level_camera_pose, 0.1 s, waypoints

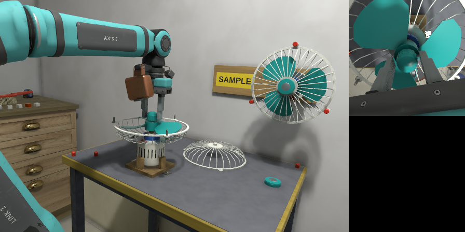R -64 152 749, 0 100 0, 92 0 -39, 44. Camera 1185, 1 20 98, 100 -6 0
R484538437500600500592500461044

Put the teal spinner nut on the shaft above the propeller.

R484538438500600500600500494049
